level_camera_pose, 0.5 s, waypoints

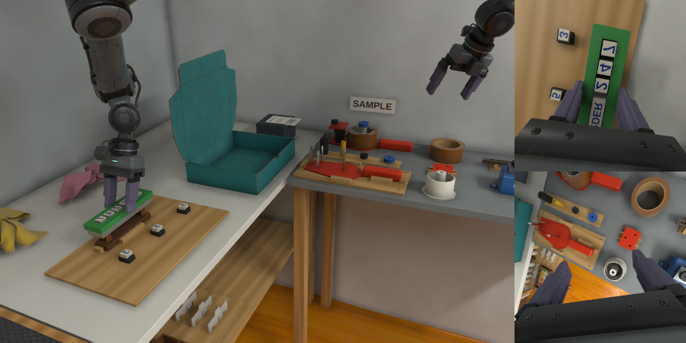R 497 323 1138, -25 91 32, 97 21 15, 94. L -345 506 903, -13 95 -30, -91 0 42, 51. Base. Camera 593, -2 43 90, 100 4 0
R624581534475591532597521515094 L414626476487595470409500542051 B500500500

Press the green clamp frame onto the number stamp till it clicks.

L414627476487595470409500542072
